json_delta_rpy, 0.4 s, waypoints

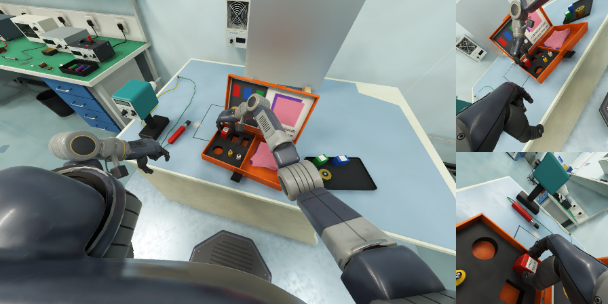R 597 180 65, 10 10 -99, 12 99 12, 25, tips 16 25 124, 24 65 126, 7 65 125, -10 43 56, -22 42 51. L 298 339 142, 0 0 -100, -90 43 0, 33, tips 15 -14 124, 15 -80 126, 7 -44 74, -10 -40 66, -22 -39 59. Base. Camera 101 21 616, 55 16 -82, 28 -96 0

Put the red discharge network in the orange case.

{"right": {"position": {"x": 2.5, "y": 2.5, "z": -8.9}, "rotation": {"roll": -3.0, "pitch": 2.4, "yaw": -0.1}, "grip": 0.11, "thumb": {"thumb_x": 0.9, "thumb_y": 14.9, "thumb_z": -3.9}, "index": {"index_x": -1.2, "index_y": -8.2, "index_z": -2.2}, "middle": {"middle_x": -0.5, "middle_y": -6.7, "middle_z": -2.4}, "ring": {"ring_x": -0.1, "ring_y": 0.2, "ring_z": -0.3}, "little": {"little_x": 0.4, "little_y": 0.0, "little_z": 0.0}}, "left": {"position": {"x": 0.0, "y": 0.2, "z": 0.0}, "thumb": {"thumb_x": -0.1, "thumb_y": -0.2, "thumb_z": 0.0}, "middle": {"middle_x": 0.0, "middle_y": 0.7, "middle_z": -0.7}, "ring": {"ring_x": 0.0, "ring_y": 0.1, "ring_z": 0.0}, "little": {"little_x": 0.2, "little_y": 0.0, "little_z": 0.0}}, "base": {"forward": 0.0, "left": -0.1, "turn_left": 0.0}}
